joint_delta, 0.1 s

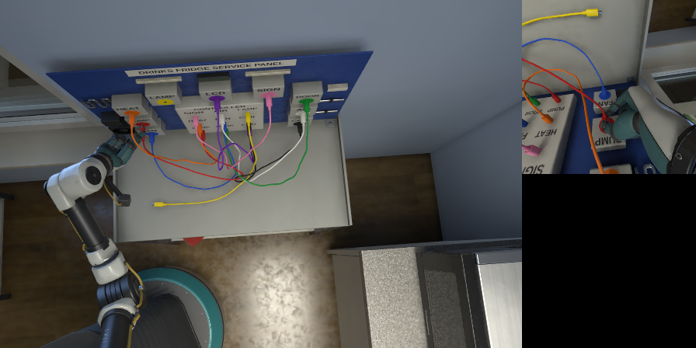R joints 25 3 92 -25 -86 -115, 545 -388 184, 48 -84 -25, 14 35 -93, 1, tips 16 37 124, 15 60 126, 7 45 62, -10 43 55, -22 42 51. Torso joints 440. Base. Camera 142 -557 1270, 16 -7 -98, -41 -91 0

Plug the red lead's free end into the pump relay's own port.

R506501490502504502499t500511496i502486495m500500500r500500500l500500500 B500500500
